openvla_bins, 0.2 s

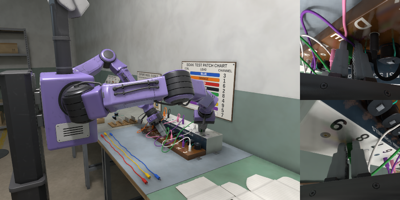R 265 147 1064, 6 68 73, -100 -1 10, 11. L 80 188 1166, 53 84 -9, 43 -18 89, 12. Base. Camera 462, -1 -98 -20

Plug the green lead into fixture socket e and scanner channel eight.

128 128 128 128 128 128 68 128 128 128 128 128 128 68 128 128 128
